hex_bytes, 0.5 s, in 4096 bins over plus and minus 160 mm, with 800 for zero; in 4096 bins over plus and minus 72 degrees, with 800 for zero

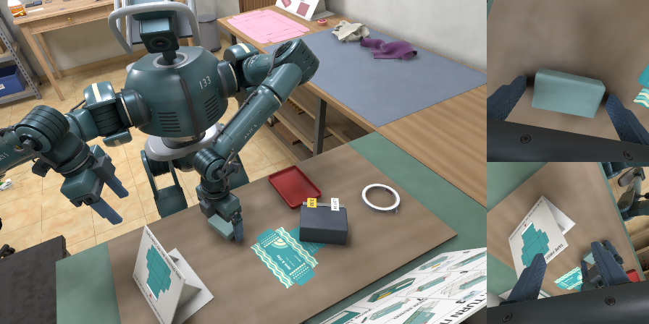R -303 478 432, 25 97 2, -9 0 100, 60. L -114 666 513, 0 100 -1, 71 -1 -71, 105. Base. Camera 693, -6 66 75, 100 9 0

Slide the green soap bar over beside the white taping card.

80080080080080080073980080080480080080053C800800800
